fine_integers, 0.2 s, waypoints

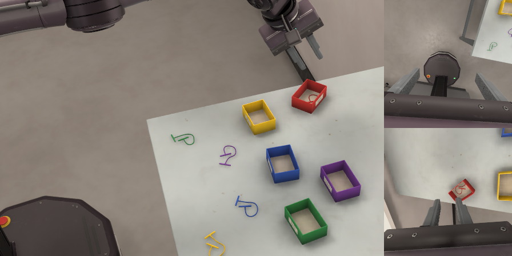R 755 -300 142, 43 -3 -90, -90 8 -43, 29. L 441 -49 298, 0 0 -100, 0 -100 0, 110. Camera 298 -1149 887, 16 70 -69, 94 -32 -10
75458,-29964,14209,-18880,20674,-4631,2908,44116,-4891,29770,-31394,-17,36,11000

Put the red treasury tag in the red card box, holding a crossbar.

75453,-29935,15303,-18900,20688,-4617,2908,44130,-4906,29724,-31401,-17,21,11000
